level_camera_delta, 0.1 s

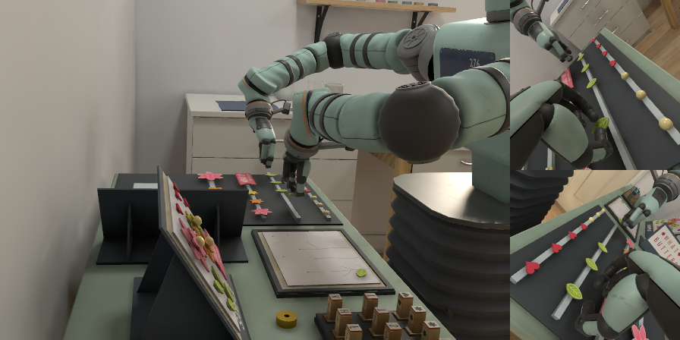R 41 319 1216, 0 100 0, 16 0 -99, 12, tips 14 22 90, 14 57 91, 5 37 62. L 91 313 991, -1 100 0, 27 0 -96, 4, tips 15 -26 90, 15 -49 91, 6 -36 59. Base. Camera 1152, 1 26 97, 100 -5 0

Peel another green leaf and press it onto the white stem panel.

R500500499500500500501t500500500i500500500m500500501 L509500448500487500498t500498499i500501499m500500502 B500500500
